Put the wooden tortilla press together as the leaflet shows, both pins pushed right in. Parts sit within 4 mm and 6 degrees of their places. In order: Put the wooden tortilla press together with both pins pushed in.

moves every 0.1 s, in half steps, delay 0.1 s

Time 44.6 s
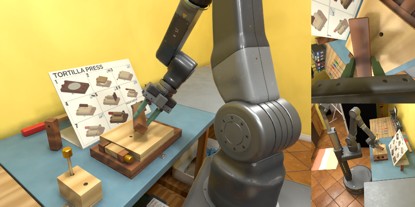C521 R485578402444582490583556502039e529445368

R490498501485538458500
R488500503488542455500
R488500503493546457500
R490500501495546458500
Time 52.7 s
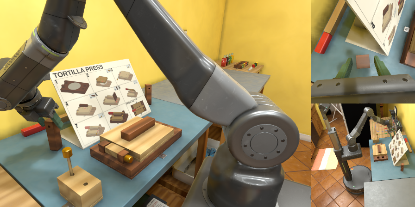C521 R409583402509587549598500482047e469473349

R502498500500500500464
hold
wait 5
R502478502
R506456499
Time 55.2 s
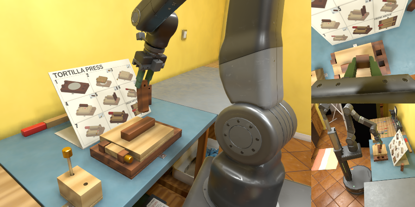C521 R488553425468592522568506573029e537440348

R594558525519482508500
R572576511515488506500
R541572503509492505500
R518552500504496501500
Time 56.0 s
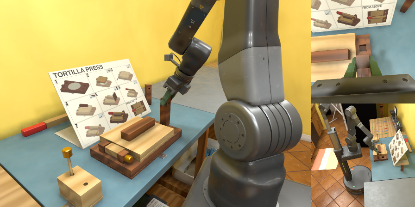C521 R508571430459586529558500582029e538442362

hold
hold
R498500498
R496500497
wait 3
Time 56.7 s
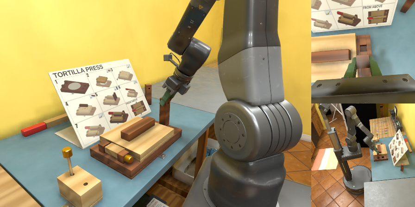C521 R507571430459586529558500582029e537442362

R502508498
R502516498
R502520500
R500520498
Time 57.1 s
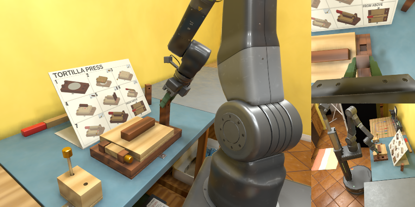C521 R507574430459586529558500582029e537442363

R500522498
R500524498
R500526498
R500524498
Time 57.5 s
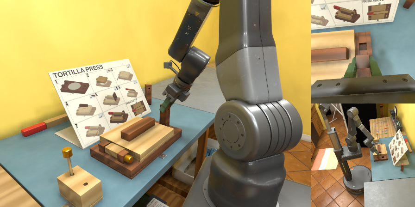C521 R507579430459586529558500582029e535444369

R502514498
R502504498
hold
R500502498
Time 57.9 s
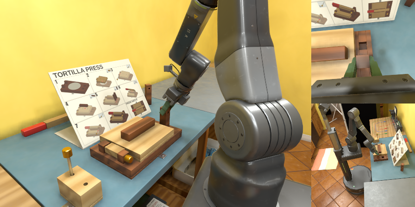C521 R507581430459586529558500582029e535445372

R500502498500500500516
hold
hold
hold
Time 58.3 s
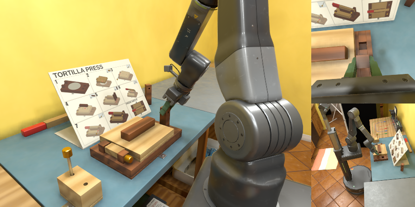C521 R507581429459586530558500582029e535445372

hold
hold
hold
hold
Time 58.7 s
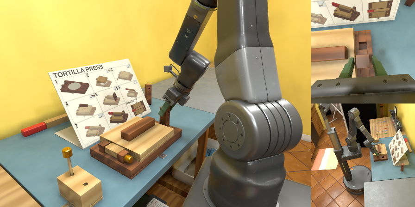C521 R507582429459586529558500582045e535446373

R509480493
R517460488500500500509
R519448490498502502500
R511448505496506502500
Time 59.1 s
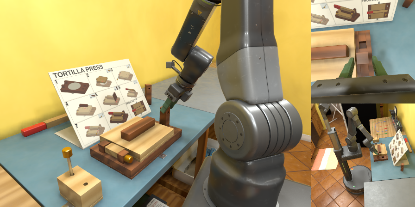C521 R510575428458586529558501581045e538443365

R493456541495512505500
R475468578495518507500
R467484607495520505500
R467496621494522503500
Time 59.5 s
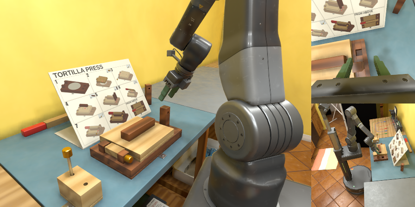C521 R507568439458586530566506575054e538442364

R467502627496522500500
R471504626498522498500
R473504628501522496500
R473504628503524496500
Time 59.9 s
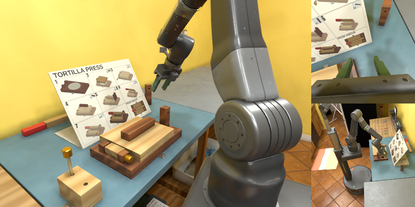C521 R501569467464587533577508564054e531449380

R471500628505524495500
R471500626505524493500
R472500620505522495500
R473504608508518497500
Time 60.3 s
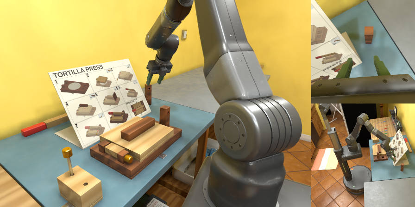C521 R495569494474588540587503550054e523460395

R479510579506514497500
R486514548504508498500
R493508521
hold
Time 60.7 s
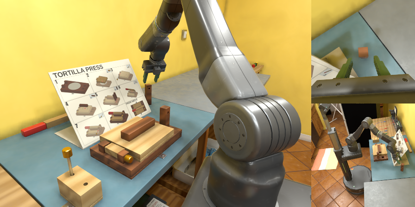C521 R490572510479587545591500542054e518470406

hold
hold
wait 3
R503498496
hold
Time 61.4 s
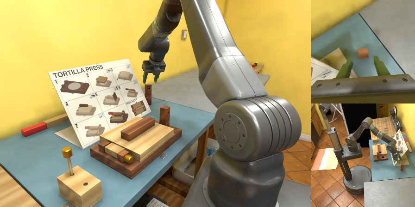C521 R490572510479587545591500542054e517470406

hold
hold
R497512506
R492528515500502502500
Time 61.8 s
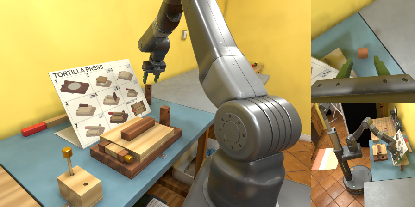C521 R491572510479587545591500542054e518470406

R490536519
R492534517
R494532515
R494526513
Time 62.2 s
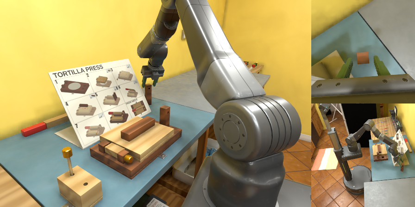C521 R489580514479587545591501541054e516476411

R497516506
hold
R500496498502500500500
R500496498502500500460
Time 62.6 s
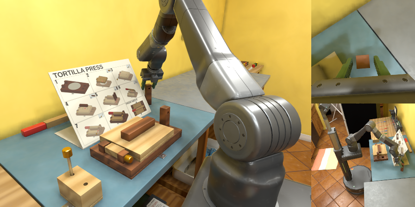C521 R488583516479587545591500541054e514479414

R500498498500500500460
R502498498500500500460
hold
hold
hold
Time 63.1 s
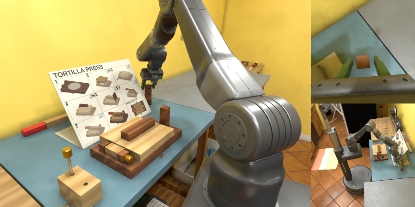C521 R488583516479586546591500541054e514479414

R501498496500500500460
R501498496500500500471
hold
R500498498
hold
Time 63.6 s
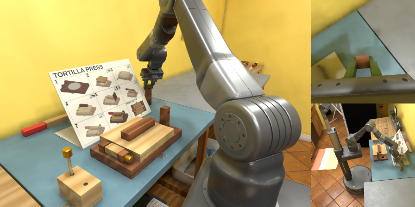C521 R488583516479586546591500541029e514479414

hold
R500478498
R501458494500498500500
R509450479500494498500
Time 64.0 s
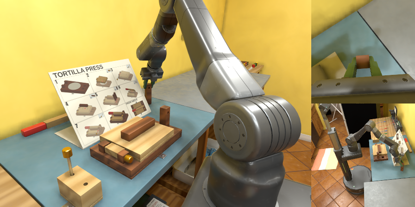C521 R488579516479587545591500542029e515477412

R521458457501490494500
R531468424501482492500
R535476393499474490500
R533484373499470490500
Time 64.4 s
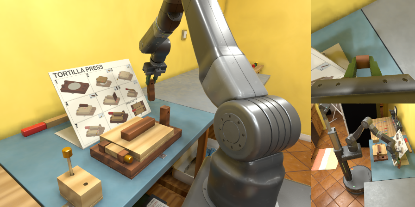C521 R492573504478587544586496551029e518469406

R524488366497470494500
R511492364498472498500
R503490363498472502500
R495490362499474504500
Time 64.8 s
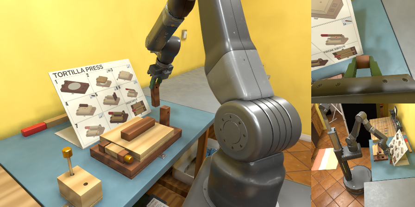C521 R497571476473588538573494568029e524456390

R489488362497478506500
R488492368497480508500
R492496382497482508500
R493504412497488506500
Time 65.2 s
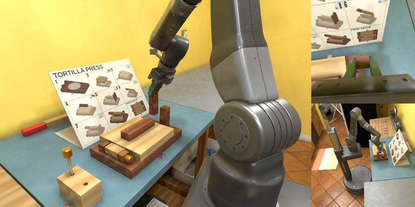C521 R495569446462587531561498579029e530445370

R495512444499492504500
R497512474
hold
R500500498
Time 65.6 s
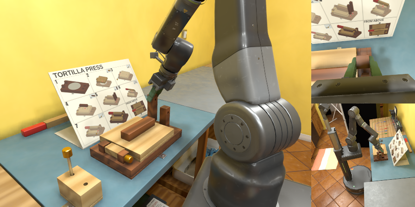C521 R494571439459586530558500581029e531444367

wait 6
R500508500
R500518500
R500520500
R500518498
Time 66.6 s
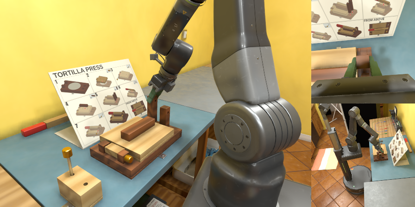C521 R494574439459586529558500581029e530446370

R502520498
R502524498
R500526498500500502500
R500526498
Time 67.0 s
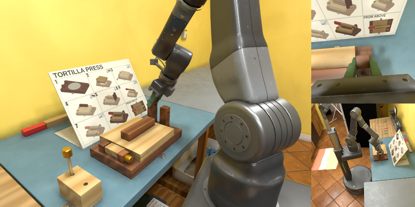C521 R494578439459586529558500581029e528447373

hold
R500504498
hold
hold
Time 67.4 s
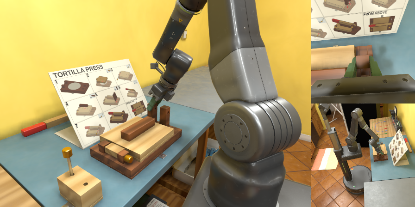C521 R494581439458586530558500581029e527448377

R500502498500500498516
hold
hold
hold
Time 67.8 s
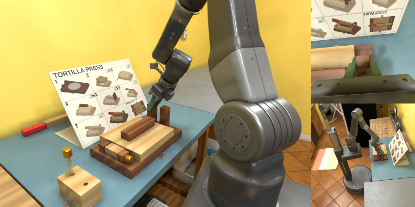C521 R494581439459586529558500581033e527448376

hold
R500498498500500500500
hold
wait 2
R509482493
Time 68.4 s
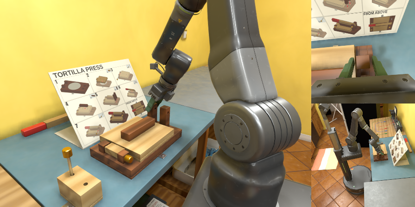C521 R494581439459586529558500581045e527448377

R516462484
R513450474498502500500
R498450468492504499500
R462456454486508498500
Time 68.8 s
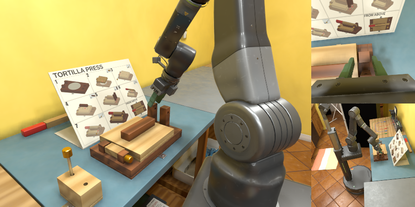C521 R496574435459587529559501581045e531445369

R428464442479514496500
R403476435475518495500
R393484435475522493500
R389494435477524491500
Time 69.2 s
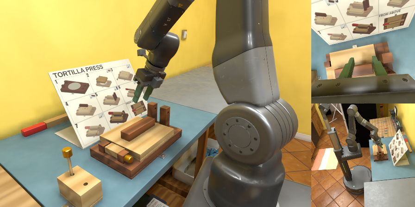C521 R481567423465592519567511573045e529442358

R388498437479526491500
R386502441483528492500
R386506443485530492500
R385512450489534489500
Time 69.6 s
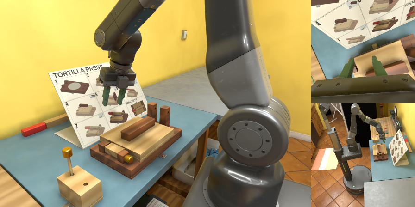C521 R456567411475596512581514557045e518444356

R384514456493536489500
R382518462497538488500
R384522472501542490500
R383526486509546491500
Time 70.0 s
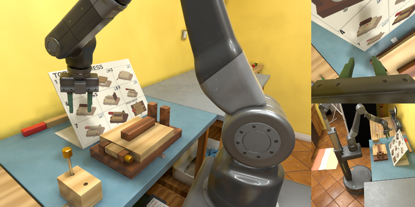C521 R431570402487598513594508533045e500451355

R383528502515548490500
R386532522521550493500
R391534544528552497500
R403536566534550500500
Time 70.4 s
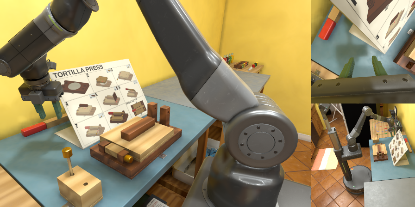C521 R406577404501596527600499498045e477466354

R416536585536546502500
R430536601539542505500
R441536612537536510500
R459538612533528510500
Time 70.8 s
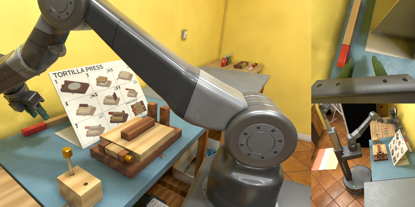C521 R387586425514584552593508463045e454497360

R475536606527522509500
R488532580519514506500
R498526553511506505500
R503514526
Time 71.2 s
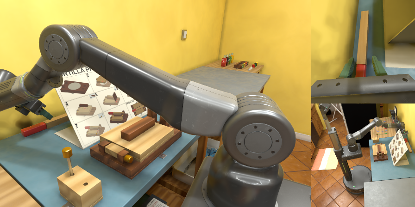C521 R383593441517577561587517454045e450513367

hold
hold
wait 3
R504496501
hold
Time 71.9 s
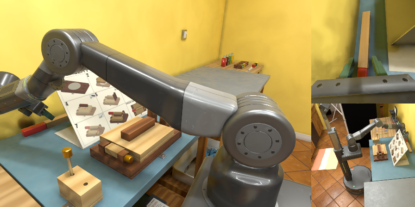C521 R383594443516577562587518455045e449515368

R504498501
hold
hold
R505510507
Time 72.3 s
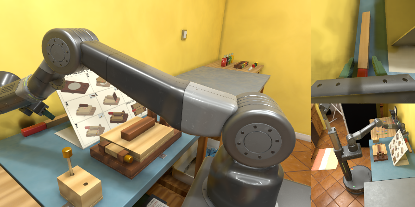C521 R383594443516577562587518455045e449515369

R508524519
R511532525
R509530525
R509526521
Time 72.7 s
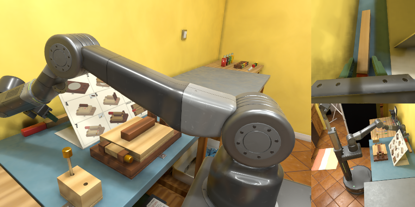C521 R384599447516577562587518455045e449518371

R508524519
R505512511
R502502504
hold
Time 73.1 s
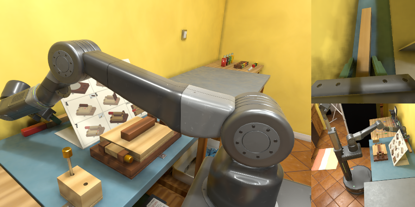C521 R385603451516577562587518455045e449522373

R502498498500500500460
R502500498500500500460
R502500498500500500460
R502498500
R502498500500500500460
R502502500500498500490
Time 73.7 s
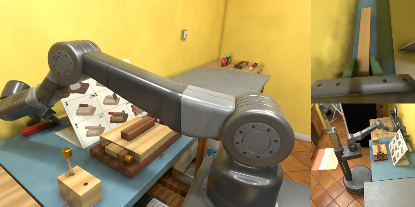C521 R385603450517577562587518454031e449522373

R502502500500498500490
R502502500500500500490
R502502500500500500490
hold
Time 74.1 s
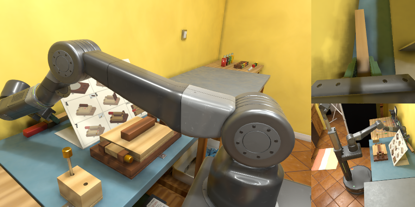C521 R385603450516577562587518455029e449522373

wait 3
R504482500
R504460498
R501436488504502501500
R499422474510502503500
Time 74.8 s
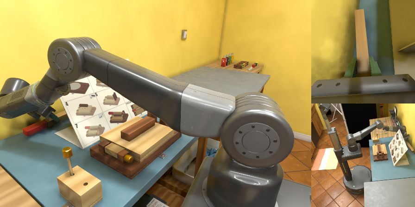C521 R385598450516577562587518455029e450516372

R497406460519504504500
R498392450523504505500
R497388442525504507500
R499386442525504507500
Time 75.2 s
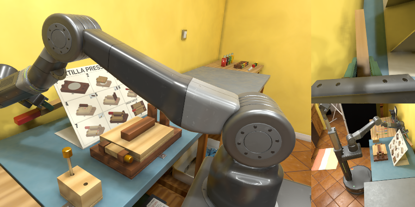C521 R384581443516570570586526455029e452505366

R501386443525504507500
R505386443525502507500
R513386444525502507500
R525388444523502505500
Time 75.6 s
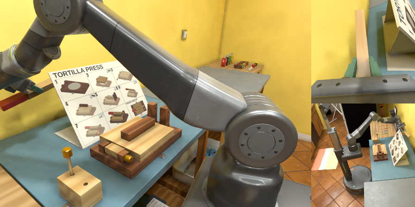C521 R384557430514556581583538460029e457491356

R544398448517502504500
R565414456510500503500
R590442465502500502500
R612474474494502499500
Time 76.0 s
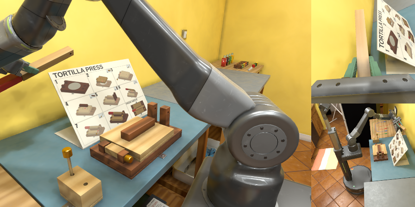C521 R395534418512546588581546465029e472470347

R621502481487502496500
R623522485483504496500
R623534485481504496500
R621542485479504496500
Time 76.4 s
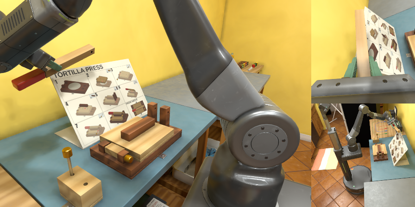C521 R417534414514552584582542461029e485459345

R619546485479504495500
R619550483481504494500
R616552480481504496500
R614552480482506498500
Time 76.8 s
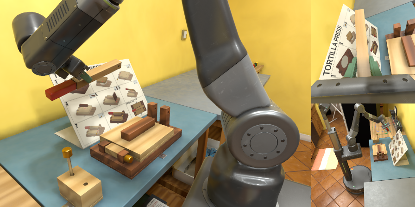C521 R445546411518564575582532453029e502449345

R612554478484506498500
R610556476483506496500
R602556475485504496500
R588552477488504497500
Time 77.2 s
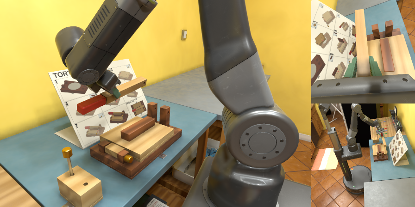C521 R466556407521572567581525447029e509446345

R562546480492504499500
R537534487
R515518494498502498500
R506506499
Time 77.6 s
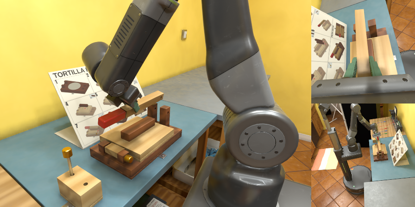C521 R480566403523575561580521444029e510445346

hold
hold
R500508498500500502500
R500520498
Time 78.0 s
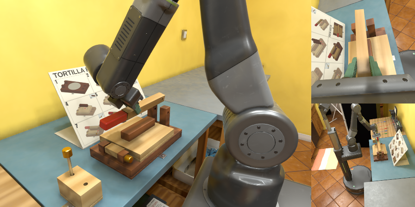C521 R480567403524576561580520443029e509446346

R502520498
R504514498
R504510498497500494500
R504508498493500489500
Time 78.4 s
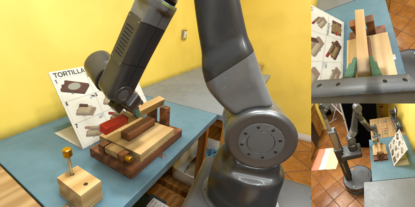C521 R481571402524576560580520443029e505448347

R500510498488500483500
R498512500485500480500
R496516502488500483500
R496520502493500489500
